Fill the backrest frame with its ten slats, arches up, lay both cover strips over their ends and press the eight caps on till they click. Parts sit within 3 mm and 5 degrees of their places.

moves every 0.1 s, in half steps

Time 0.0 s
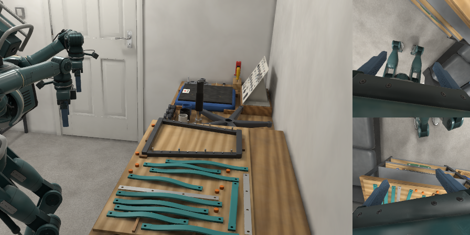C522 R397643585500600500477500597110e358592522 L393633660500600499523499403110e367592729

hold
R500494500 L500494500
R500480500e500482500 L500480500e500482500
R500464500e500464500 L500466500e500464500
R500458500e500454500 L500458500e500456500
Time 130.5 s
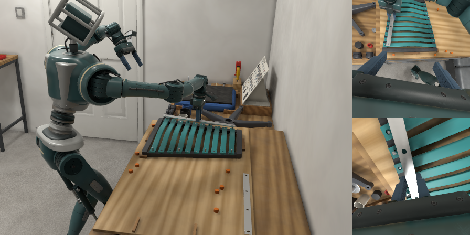C522 R536692710499600499470499405023e502630641 L454620706554579471460494408110e391595786

R513516544
R509512518
hold
hold
R498500499500502500500
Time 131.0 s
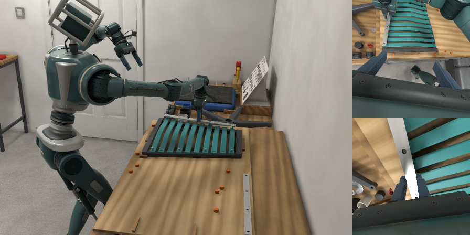C522 R537694713500600499470499405023e500631649 L454620706554579471460494408110e391595786

hold
hold
hold
R500504500
R500508500
R500512500
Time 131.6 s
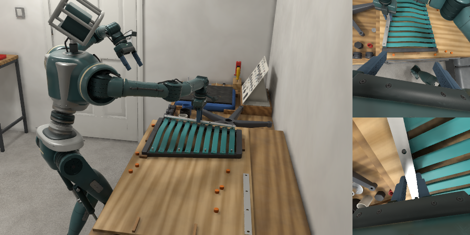C522 R537695713500600499469499405023e500631649 L454620706554579471460494408110e391595786

R502512501
R500512500
R500510500
R500510500
R500508500
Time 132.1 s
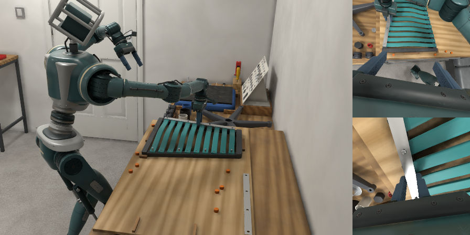C522 R537698713500600500469499405023e499633649 L454620706554579471460494408110e391595786

R500504500
hold
hold
R500502500500500500510
R500502500500500500505
hold
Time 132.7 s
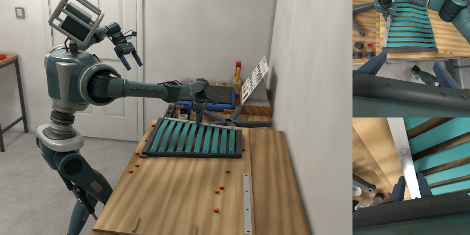C522 R537699713500600499469499405028e499633649 L454620706554579471460494408110e391595786

hold
R500492500
R500478500
R500464500
R500460500
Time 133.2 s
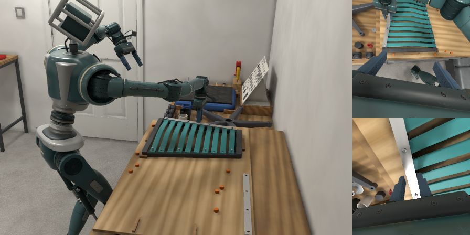C522 R537693713500600500469500405028e500631649 L454620706554579471460494408110e391595786

R500470500
R500486500
hold
hold
B499499501
B495497505
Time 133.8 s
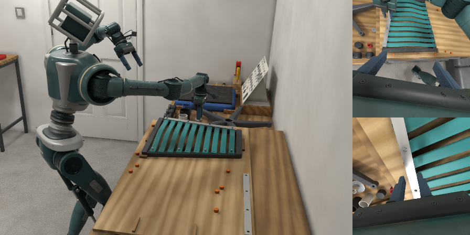C522 R537691713500600499469499405028e500629648 L454620706554579471460494408110e391595786

B487492513
B477486524
B467479534
B459474543
B453469550
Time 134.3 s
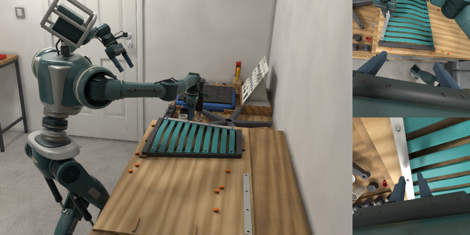C522 R524691714500600499480499402028e496629645 L443620697557579477471494405110e374595772

B448465556
B445462559
B443461561
B443461562
B444463561
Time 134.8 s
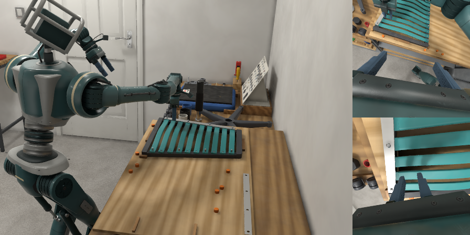C522 R501691709500600499502499400028e488629637 L424620675560579490492494400110e342595734

B447465557
R502500501 B452468552
B458472545
B466477537
B474483528
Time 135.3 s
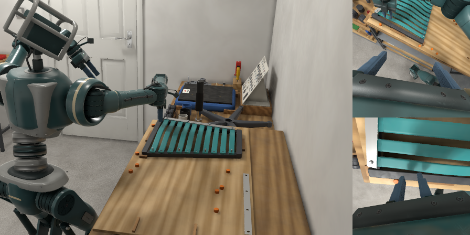C522 R483690703500600500518500402028e482629629 L414620657561579501509494401110e321595699

B483489519
B492495509
hold
hold
hold
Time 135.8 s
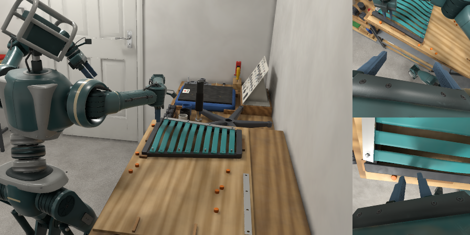C522 R481691703500600499521499402028e481629627 L413620655561579502512494401110e318595692

hold
hold
hold
R509498486500498500510
R518492468500494500500
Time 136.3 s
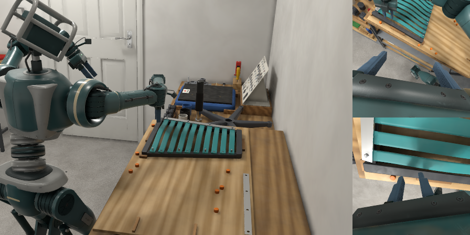C522 R482690701500600499522499402038e482629627 L413620654561579502512494401110e318595692

R534486443500488500500
R545482423500482500500
R554480412500480500500
R555478408499478502500
R556478406499478502500
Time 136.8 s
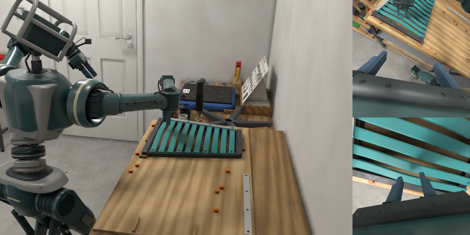C522 R495685680500600500538500407038e497627607 L413620654561579502511494401110e318595691

R556478406500480500500
R555480405500480500500
R555480405499478502500
R557482405499478502500
R557484405500478500500
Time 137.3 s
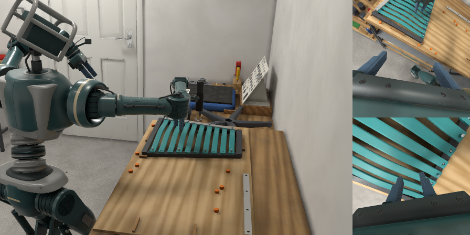C522 R509680655500600500555500416038e505624582 L413620654561579502511494401110e318595691

R556488404498480499500
R555490405498480499500
R557492405499478502500
R557494405499478502500
R556496404500478500500
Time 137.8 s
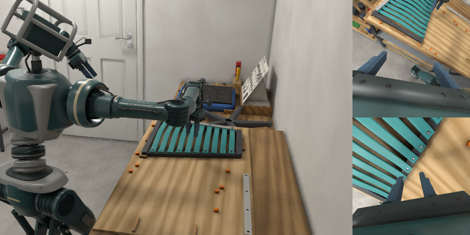C522 R524678630499600499570500429038e504622559 L413620654561579502512494401110e318595691

R556498404500478500500
R557502405498478499500
R557504405498480499500
R557506405500480500500
R557508405500478500500
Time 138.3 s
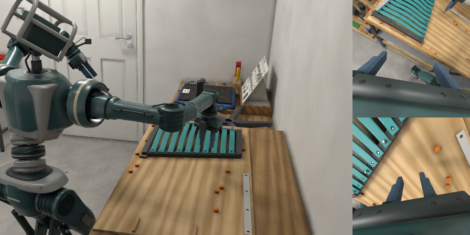C522 R539679605499600500582500443038e500620542 L413620654561579502512494401110e318595691

R557514405500478500500
R557516405500478500500
R556516404500478500500e487500471
R555518405498478499500e492504478
R556520406498478499500
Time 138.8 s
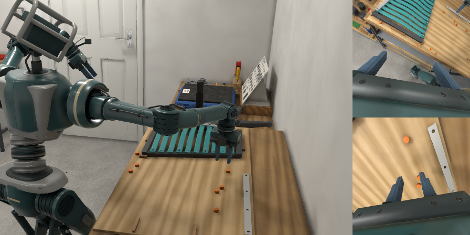C522 R554683580499600499592500461038e496619534 L413620654561579502512494401110e318595691

R556520406500478500500
R556522404500478500500
R556520406500478497500
R554520409498480499500
R551518415498480499500
